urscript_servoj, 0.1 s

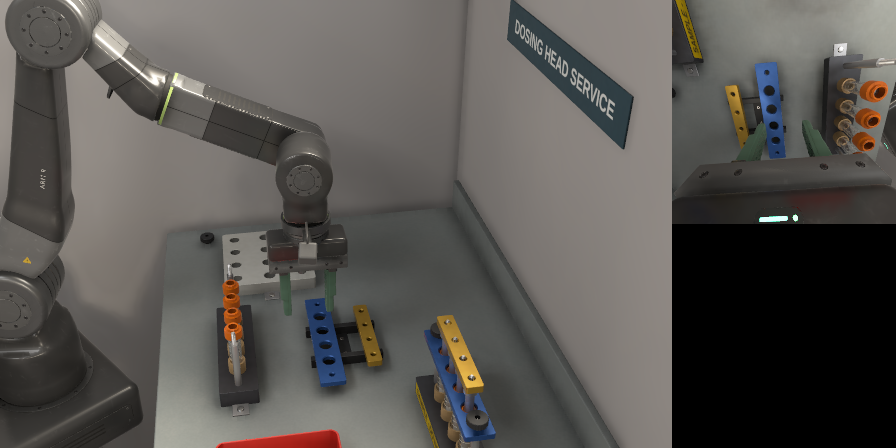R joints 40 25 89 0 67 -96, 357 -339 98, -1 1 -100, -83 56 1, 51. Torso joints 383. Camera -255 -1082 809, 58 64 -51, 73 -68 -2
servoj([0.7069, 0.4410, 1.5450, 0.0008, 1.1669, -1.6820])
rq_move(137)
set_torso([0.383])

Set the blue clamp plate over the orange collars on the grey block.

servoj([0.6861, 0.5158, 1.5396, 0.0041, 1.0914, -1.6625])
